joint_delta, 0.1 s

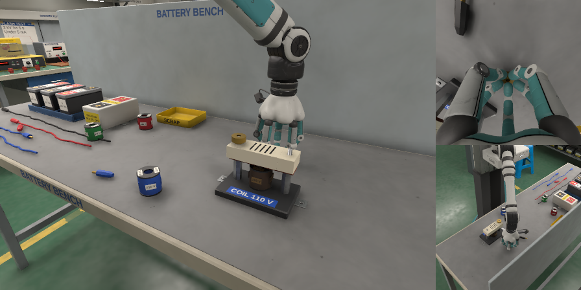R joints 34 73 53 0 54 51, 637 -395 847, 0 0 -100, 8 -100 0, 15, tips 0 -18 143, 14 -5 142, 9 15 143, -7 9 141, -18 -5 144. Torso joints 775. Base. Camera 95 -588 1128, 74 52 -42, 57 -82 -1

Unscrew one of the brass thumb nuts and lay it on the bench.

R502495508502497494548t500477504i525493504m515518504r484523506l479492503 B500500500
